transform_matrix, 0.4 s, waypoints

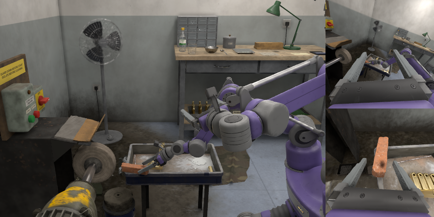R 654 -369 108, 81 -13 -57, -17 -99 0, 80. L 432 188 658, 28 -96 -7, -88 -29 39, 80. Camera 524 1063 971, 1 -94 -34, -100 -1 0
right matrix: 0.566 -0.167 0.808 0.654 -0.099 -0.986 -0.134 -0.369 0.819 -0.004 -0.574 0.108; gripper: 0.080
left matrix: 0.391 -0.876 0.283 0.432 0.048 -0.288 -0.957 0.188 0.919 0.388 -0.070 0.658; gripper: 0.080

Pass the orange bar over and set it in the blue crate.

right matrix: 0.565 -0.167 0.808 0.676 -0.099 -0.986 -0.135 -0.373 0.819 -0.004 -0.574 0.093; gripper: 0.041
left matrix: 0.391 -0.876 0.283 0.432 0.049 -0.287 -0.957 0.188 0.919 0.388 -0.070 0.658
